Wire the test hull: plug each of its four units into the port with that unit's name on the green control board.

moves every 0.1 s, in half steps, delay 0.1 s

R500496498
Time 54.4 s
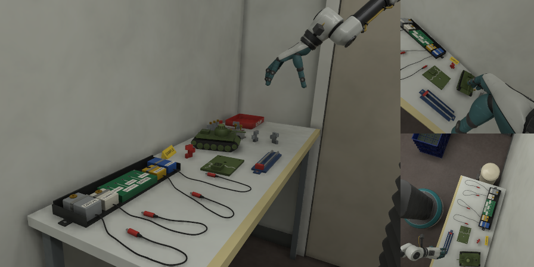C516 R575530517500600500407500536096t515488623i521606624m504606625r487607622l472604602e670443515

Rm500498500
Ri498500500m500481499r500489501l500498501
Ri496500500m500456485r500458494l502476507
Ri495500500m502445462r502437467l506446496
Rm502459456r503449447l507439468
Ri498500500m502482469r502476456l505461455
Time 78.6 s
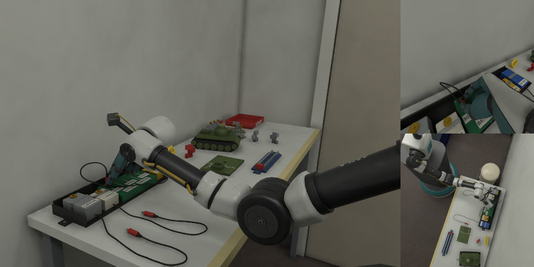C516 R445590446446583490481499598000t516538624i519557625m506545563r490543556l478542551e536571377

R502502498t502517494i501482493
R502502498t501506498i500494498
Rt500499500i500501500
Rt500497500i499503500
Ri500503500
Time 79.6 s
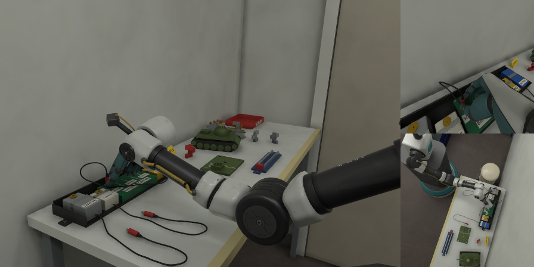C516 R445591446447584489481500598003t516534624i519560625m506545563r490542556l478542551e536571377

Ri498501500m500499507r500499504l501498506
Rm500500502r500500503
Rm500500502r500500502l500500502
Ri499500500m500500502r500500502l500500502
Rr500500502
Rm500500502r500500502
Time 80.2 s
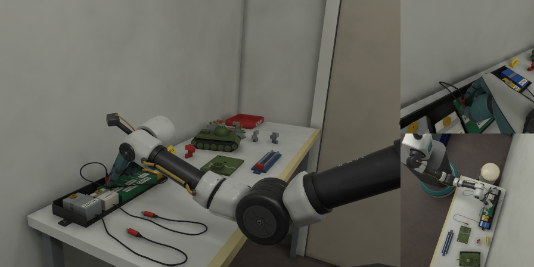C516 R445591446447584489481500598005t515532624i516562625m507543572r490540563l478540558e536571377

R502496498m500501502r500500502
Rr500500502l501499501
hold
R502496498
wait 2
R500484498
R497472496
R497468494
R497476494
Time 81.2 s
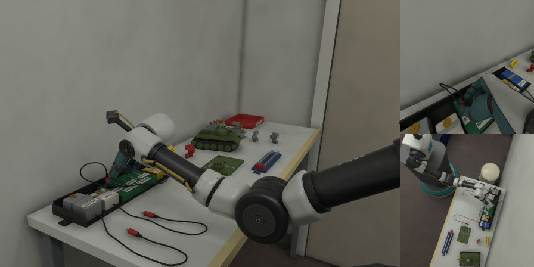C516 R444588446447584489481500598005t515532624i515562625m507544574r490540566l479539560e535570377

R497486496
R500492498
hold
Rt500504500i500496500
hold
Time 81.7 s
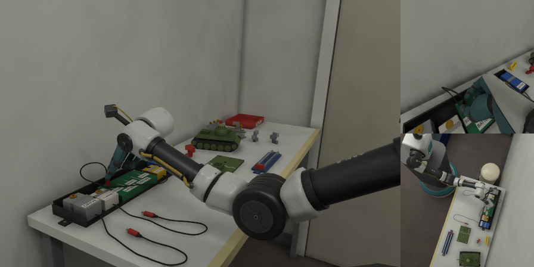C516 R444586446447584489481500598005t515532624i515562625m507544574r490540566l479539560e535569377

Rt500504500i501495500
Rt500504500i501495500
Rt500504500i501495500
Rt500504500i500495500
Rt500502499i500497499l500500499
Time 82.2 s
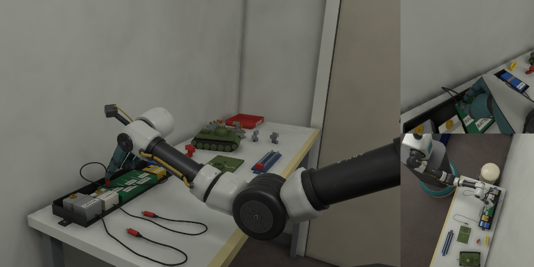C516 R444586446447584489481500598000t515537625i516555626m507544574r490540566l479539560e535569377

Rt501507498i501493497m500500498r500501498l500501498
Rt501511496i502489495m500500497r500500497l501500497
Rt501512496i502488496m500500497r500500497l501500497
Rt501512496m500500497r500500497l501500497
Rm500500497r500500497
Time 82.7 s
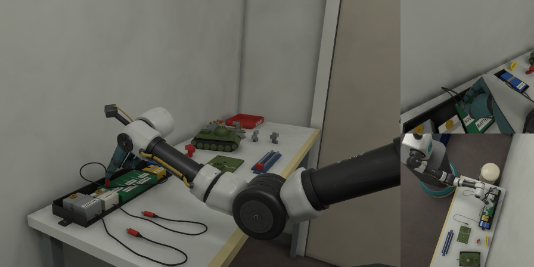C516 R444586446447584489481500598000t515538624i516554626m507544571r490540563l479539557e535569377

Rm500500497r500500497l500500498
Rm500500497r500500497l500500498
hold
Rt501512496i502488495m500500497r500501497l500501498
R501498496
R502502498m500500497l500501498
R504504497
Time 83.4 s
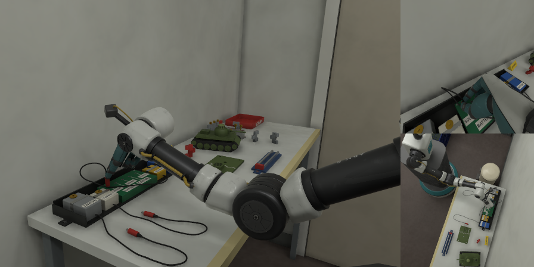C516 R444586446447584489481500598000t515538624i516553625m507544566r490541558l479540553e535569377

R504508497i502489496m500501498r500501499l500501499
R504510497
R504510497t501505499i501497499r499502500l500501500
R503512495t501506498i501495498m500500501l500500501
R501510496t501508497i501493497
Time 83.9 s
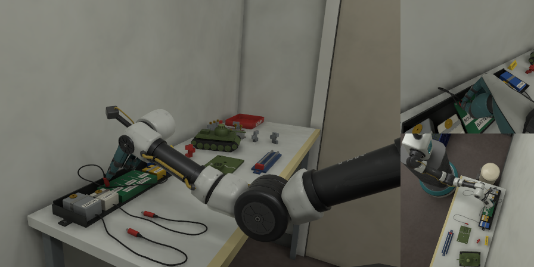C516 R445587446447584490481500598000t515541624i517550624m507545563r490542556l478541551e535570377

R499504496t501506498i500494498
R501506496t501508498i501493498m500500499l501500499
Rt501509497i501492497r500500499
Rt502510496i502490496
R499498496t502510496
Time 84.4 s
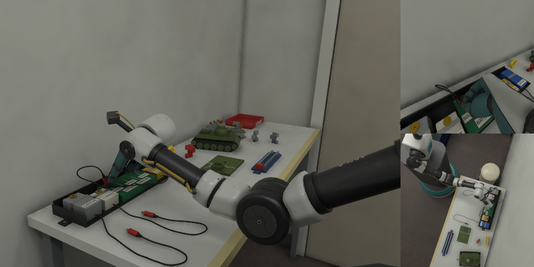C516 R445589446447584489481500598000t514541624i517551625m507545563r490543557l478541551e536571377

Rl500501500
hold
Rt502510497
Rt501505498i500496498m500499502r500500502l500499501
Rt501496500i499506500m500500506r500498506l501499503
R499498496t501490501i498512501m500499510r500498505l501498507
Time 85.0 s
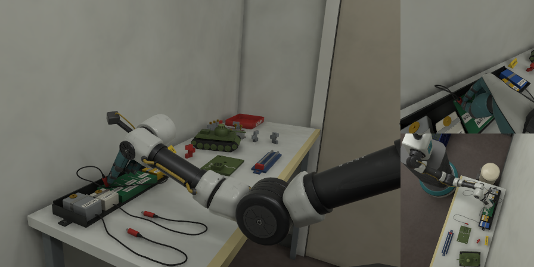C516 R445590445447584489481500598000t514541624i517551625m507544564r490542557l478542552e536571377

Rt500490501i498512501r500498507l500498504
Rt500492501i499511501l500499502
Ri499505500m499500502l500500502
Ri500501500r500500502
hold
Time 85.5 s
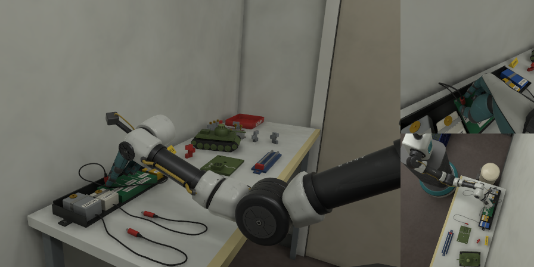C516 R445590445447584489481500598009t515530625i515565626m506544574r490540565l478540558e536571376

Ri500499500l501500501
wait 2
R498492498l500499501
R493490497
R493490497
R495492497
hold
